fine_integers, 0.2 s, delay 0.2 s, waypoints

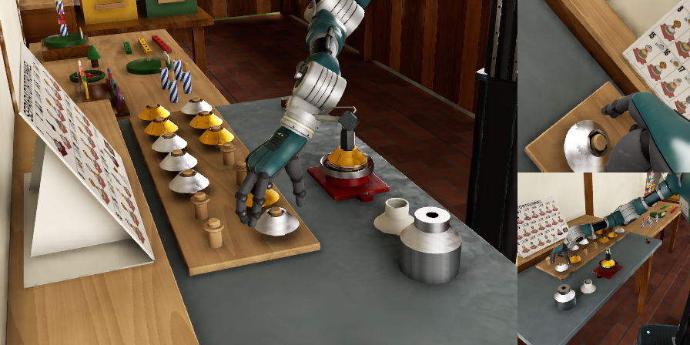R 701 -55 62, 2 -2 -100, 98 -21 2, 96, tips 15 -9 124, 23 100 126, 7 105 125, -10 40 66, -21 39 60. Base. Camera 1467 656 615, -65 -63 -42, -68 73 -4
70072,-5504,6178,24240,19536,51,9600,1488,-891,12367,2349,10028,12603,657,10459,12530,-961,3989,6605,-2098,3887,5957,0,0,0

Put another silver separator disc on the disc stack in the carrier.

70063,-5325,3317,24015,19780,235,8615,1477,-495,12388,2368,10008,12520,655,9848,12530,-967,3987,6581,-2160,3893,5892,6,4,1
